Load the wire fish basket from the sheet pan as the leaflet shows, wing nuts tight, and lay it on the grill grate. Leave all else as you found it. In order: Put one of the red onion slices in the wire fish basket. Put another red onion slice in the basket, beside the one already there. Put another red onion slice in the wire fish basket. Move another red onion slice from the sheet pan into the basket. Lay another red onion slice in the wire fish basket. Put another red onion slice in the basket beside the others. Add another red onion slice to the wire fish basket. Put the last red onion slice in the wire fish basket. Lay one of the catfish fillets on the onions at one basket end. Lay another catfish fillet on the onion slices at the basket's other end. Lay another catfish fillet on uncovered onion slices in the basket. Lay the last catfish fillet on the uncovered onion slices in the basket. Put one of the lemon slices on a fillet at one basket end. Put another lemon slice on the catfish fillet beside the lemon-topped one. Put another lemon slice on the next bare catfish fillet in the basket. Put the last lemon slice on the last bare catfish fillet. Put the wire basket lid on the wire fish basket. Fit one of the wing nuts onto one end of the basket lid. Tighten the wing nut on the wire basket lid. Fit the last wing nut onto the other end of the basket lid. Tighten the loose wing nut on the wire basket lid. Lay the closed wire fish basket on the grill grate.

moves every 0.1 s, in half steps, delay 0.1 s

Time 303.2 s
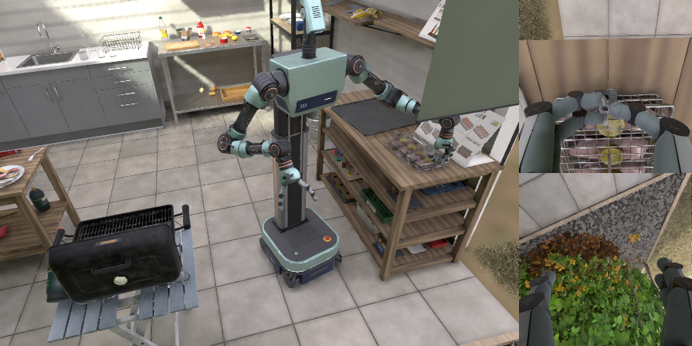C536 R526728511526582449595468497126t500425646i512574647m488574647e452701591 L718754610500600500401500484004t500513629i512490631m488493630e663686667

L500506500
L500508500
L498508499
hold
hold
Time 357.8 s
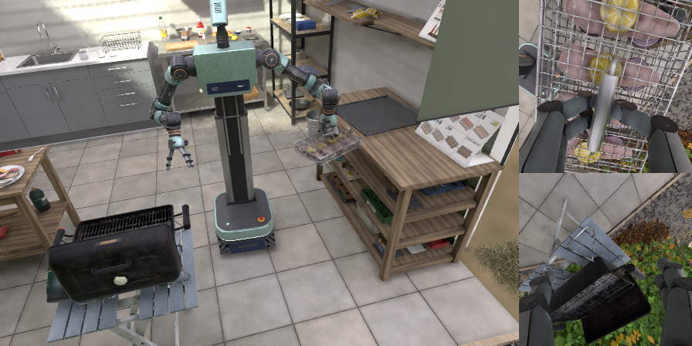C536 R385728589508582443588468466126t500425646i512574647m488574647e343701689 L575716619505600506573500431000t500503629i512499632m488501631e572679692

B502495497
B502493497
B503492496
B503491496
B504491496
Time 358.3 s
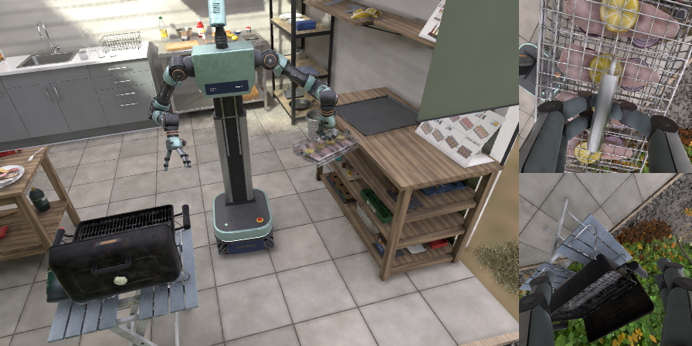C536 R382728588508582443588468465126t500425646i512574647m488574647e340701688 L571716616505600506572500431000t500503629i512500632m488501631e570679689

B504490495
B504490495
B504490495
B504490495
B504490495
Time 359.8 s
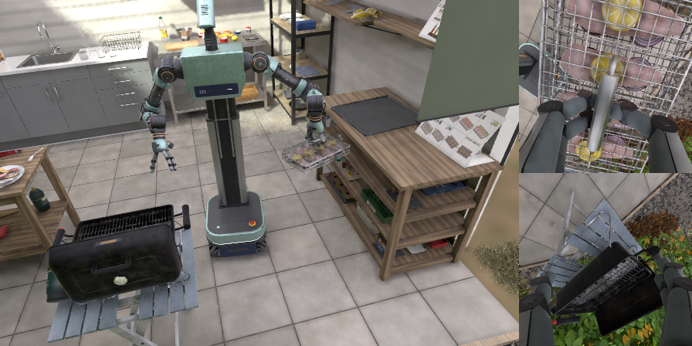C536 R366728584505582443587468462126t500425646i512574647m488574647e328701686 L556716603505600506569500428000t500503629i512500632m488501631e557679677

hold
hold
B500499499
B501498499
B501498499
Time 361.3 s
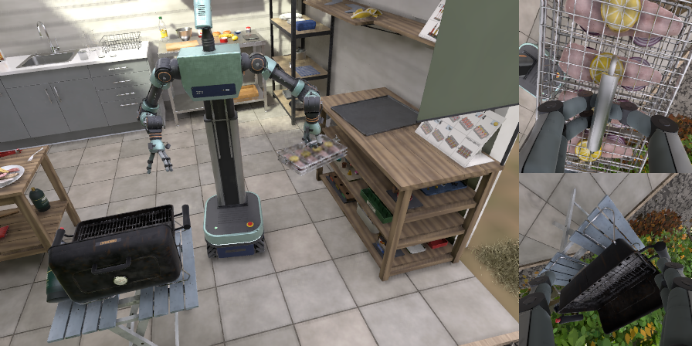C536 R361728583504582443586468461126t500425646i512574647m488574647e324701686 L552717600505600506568500427000t500503629i512500632m488501631e554679674

B502496497
B502495497
B502495497
B502495498
B502495498
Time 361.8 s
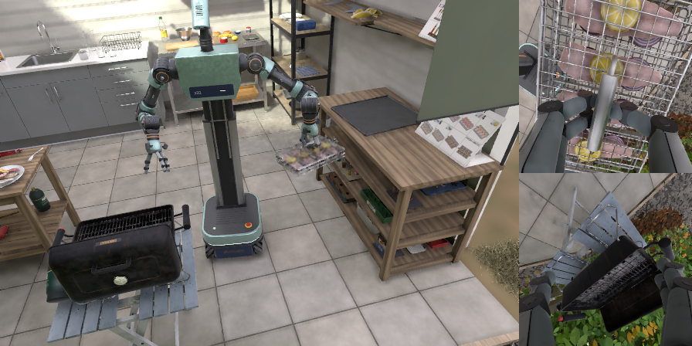C536 R358728583504582443586468460126t500425646i512574647m488574647e322701685 L549717598505600505567500426000t500503629i512500632m488501631e551679672

B502495497
B502494497
B502494497
B502494498
B503495497
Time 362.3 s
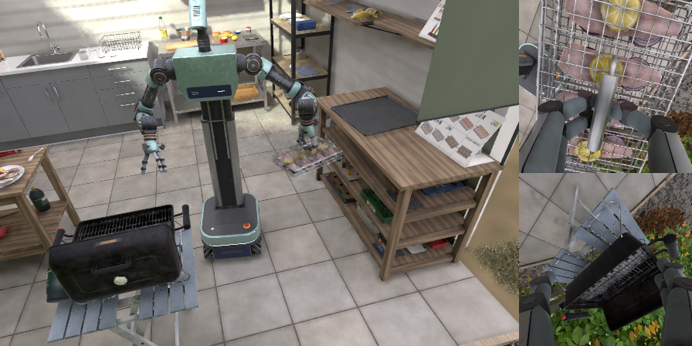C536 R354728582503582443585468459126t500425646i512574647m488574647e319701685 L545717596505600505567500425000t500503629i512500632m488501631e548679669

B503495497
B502495497
B502495498
B502495498
B502495498
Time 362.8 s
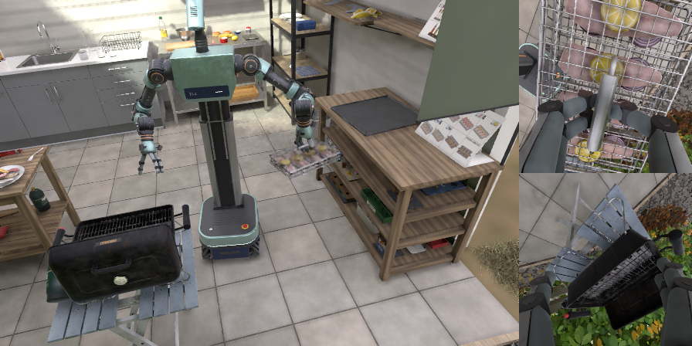C536 R350728581503582443585468458126t500425646i512574647m488574647e316701685 L541717593505600505566500425000t500503629i512500632m488501631e545679667

B501496498
B502496498
B502496498
B502496498
B501496498
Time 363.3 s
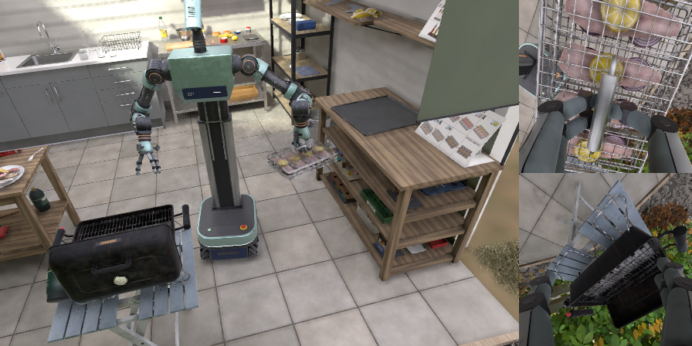C536 R347728581502582443585468458126t500425646i512574647m488574647e314701684 L539717591506600505565500424000t500503629i512500632m488501631e543679665

B501496498
B501497498
B501497498
B501498499
B501498499
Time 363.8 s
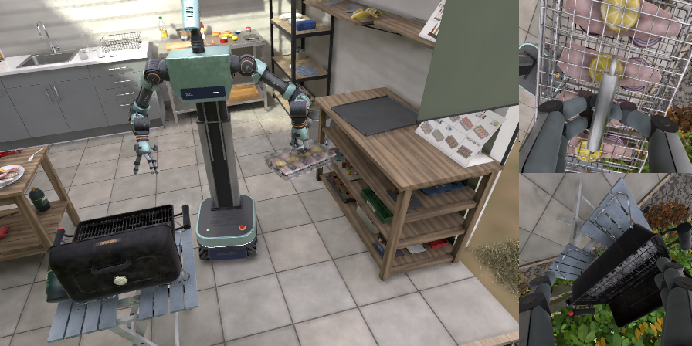C536 R345728580502582443584468457126t500425646i512574647m488574647e312701685 L536716590506600505565500424000t500503629i512500632m488501631e541679663

hold
B501498499
hold
hold
hold
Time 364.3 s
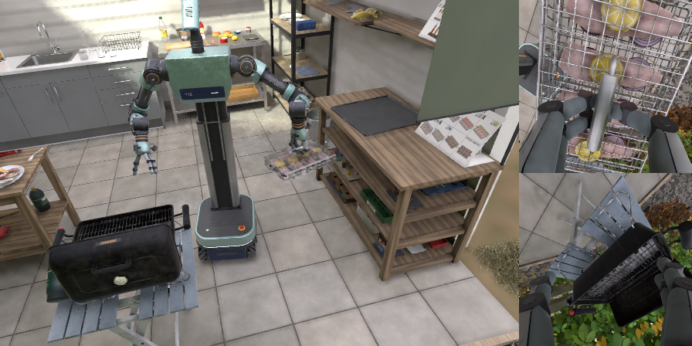C536 R344728580502582443584468457126t500425646i512574647m488574647e311701684 L535717589506600505565500424000t500503629i512500632m488501631e540679662

B501497499
B504491496
B507484492
B510476488
B512468484
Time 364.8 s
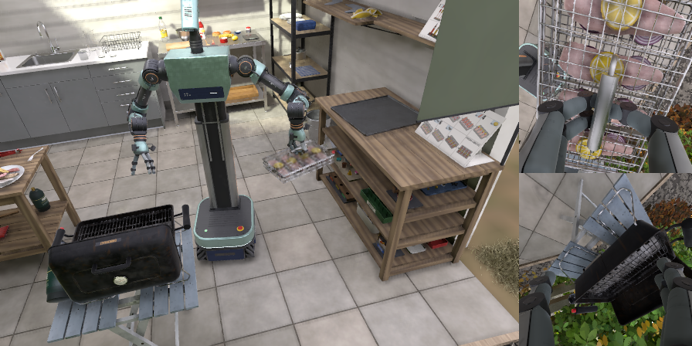C536 R340727580501582443584468456126t500425646i512574647m488574647e308701684 L532717586505600505564501423000t500503629i512500632m488500631e537679659

B515461480
B518455477
B520449474
B522443472
B523440470
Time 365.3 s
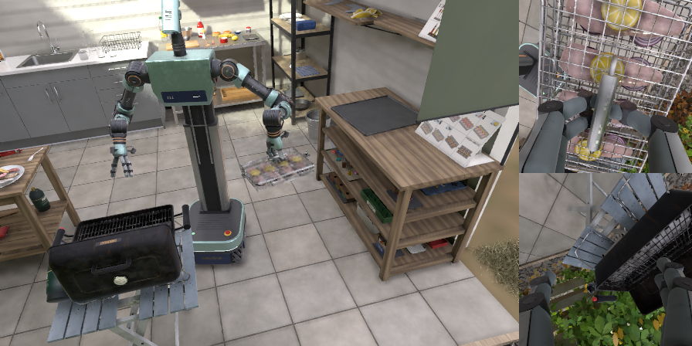C536 R315728577498582443581468451126t500425646i512574647m488574647e287701683 L507716572506600505559500419000t500503629i512500632m488501631e514679642

B525436469
B526432466
B526430465
B527429464
B527429465
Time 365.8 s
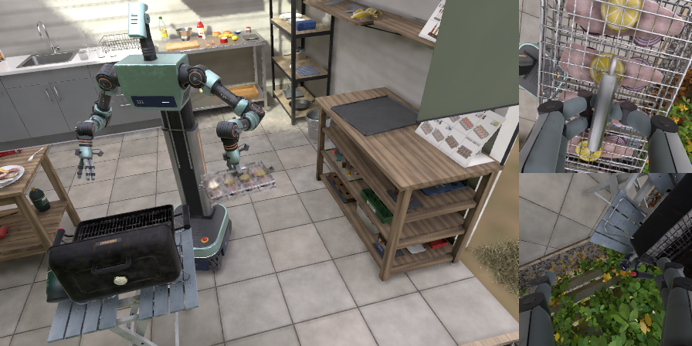C536 R266728576490582444574468441126t500425646i512574647m488574647e255701685 L456717547506600504548501413000t500503629i512500632m488501631e475679618

B527430465
B526430465
B525433467
B524437469
B523440470
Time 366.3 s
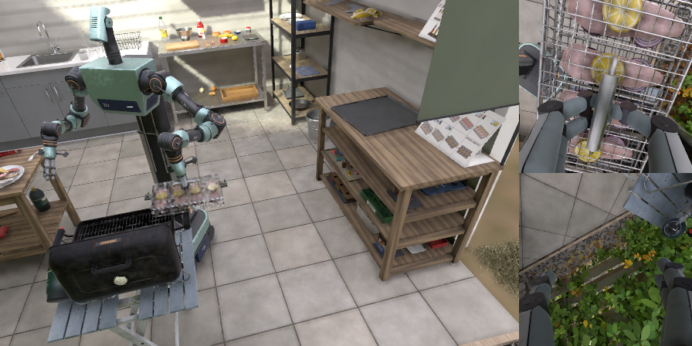C536 R217728582484582445566468432126t500425646i512574647m488574647e220701691 L402717529507600503537500407000t500503629i512500632m488501631e430678598

B522444471
B520450474
B517456478
B515461481
B512469485
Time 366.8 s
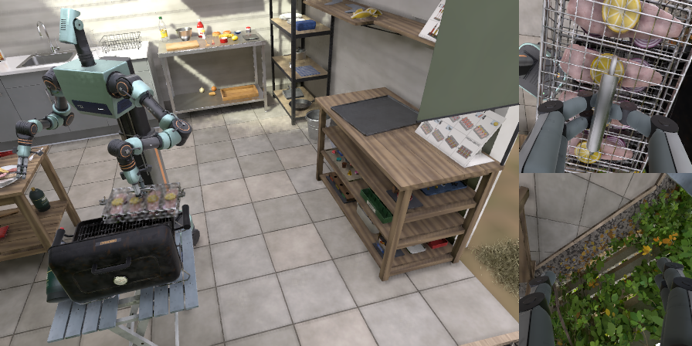C536 R180728590479582447559468426126t500425646i512574647m488574647e193701699 L358716520507600503528500404000t500503629i512500632m488501631e394678585

B510477488
B507483491
B504491496
hold
hold
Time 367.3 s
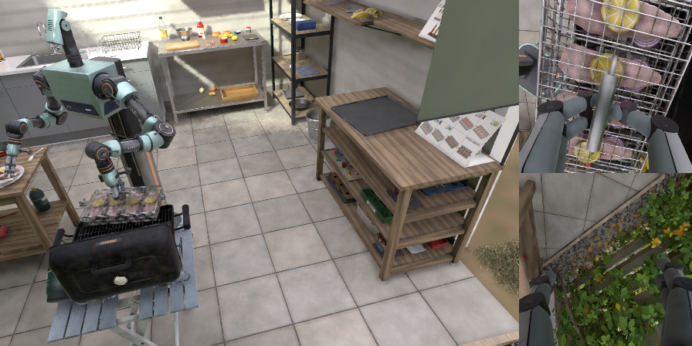C536 R165728595477582448557468424126t500425646i512574647m488574647e183701702 L341716518508600502524500403000t500503629i512500632m488501631e378678581

hold
hold
hold
hold
hold
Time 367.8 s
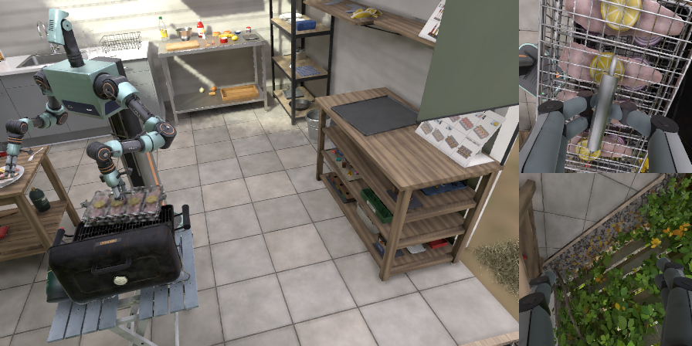C536 R166728594476582448557468424126t500425646i512574647m488574647e183701702 L342717518507600502525500403000t500503629i512500632m488501631e378679581

hold
hold
hold
hold
hold
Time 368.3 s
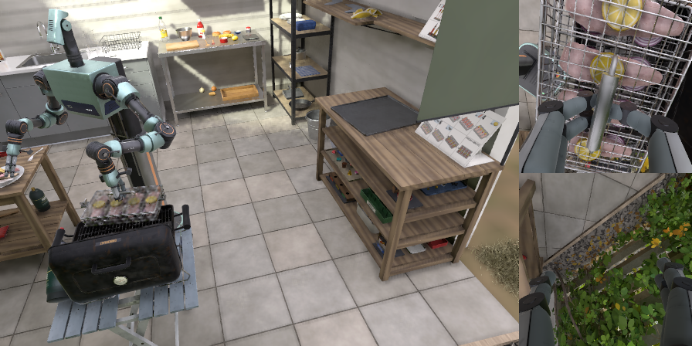C536 R166728594476582448557468424126t500425646i512574647m488574647e183701702 L341717518507600502525500403000t500503629i512500632m488501631e378678581

hold
hold
hold
hold
R512490498494500489500
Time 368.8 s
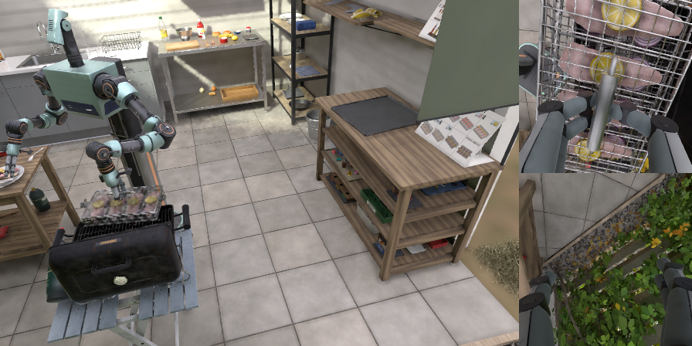C536 R166728594476582448557468424126t500425646i512574647m488574647e183701702 L341717518507600502525500403000t500503629i512500632m488501631e378679581

R525482491491502476500
R545476487488506458500
R561472485488510442500
R569472491491512435500
R571476498494514432500
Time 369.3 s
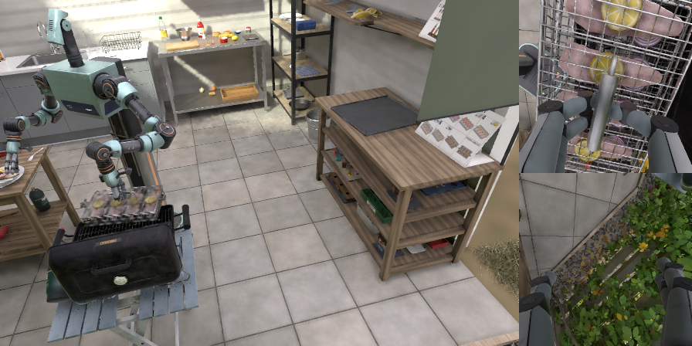C536 R175724591495582442543449425126t500425646i512574647m488574647e175696702 L341717518507600502525500403000t500503629i512500632m488501631e378679581

R567480505501516433500
R564480508506518431500
R555480508509520432500
R551482509511520433500
R544484510515522435500
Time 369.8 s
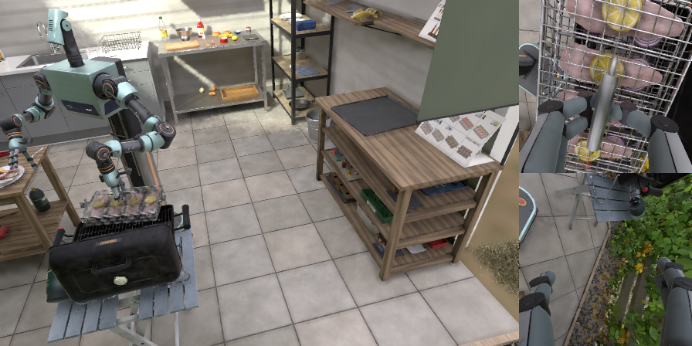C536 R193718591533574441496439421126t500425646i512574647m488574647e167689704 L341717518507600502525500403000t500503629i512500632m488501631e378678581

R539482510516522437500
R532482507517524440500
R528482506518526438500
R522482505520526439500
R515484504521524441500
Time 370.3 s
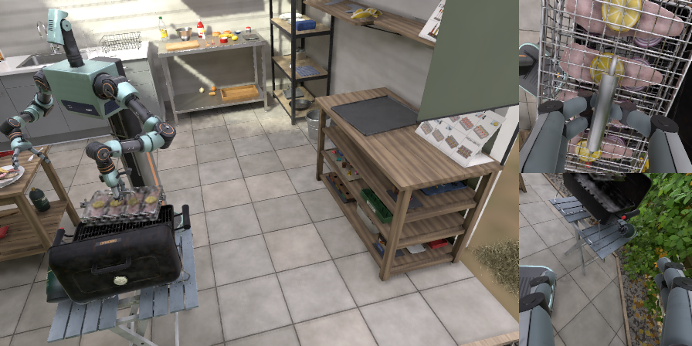C536 R203714592557557441451466420126t500425646i512574647m488574647e166687706 L341717518507600502525500403000t500503629i512500632m488501631e378679581

R510488502517520451500
R504492502511516463500
R501494503506508481500
R498498506503504493500
hold
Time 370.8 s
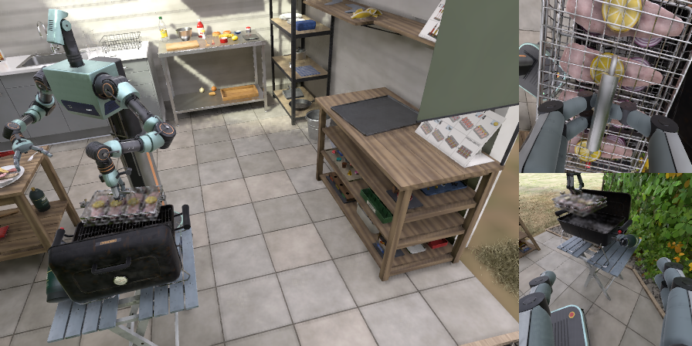C536 R206711591566542438432499427126t500425646i512574647m488574647e167687708 L341717518507600502525500403000t500503629i512500632m488501631e378679581

hold
hold
hold
R498498506
hold
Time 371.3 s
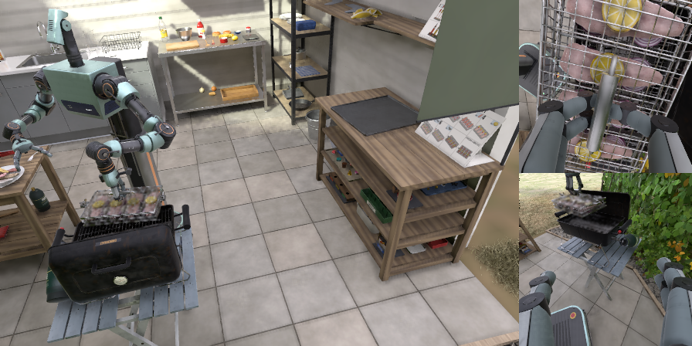C536 R206711591566542438431500427126t500425646i512574647m488574647e167687708 L341717518507600502525500403000t500503629i512500632m488501631e378679581

hold
R498498506
hold
hold
L497494488499494502500
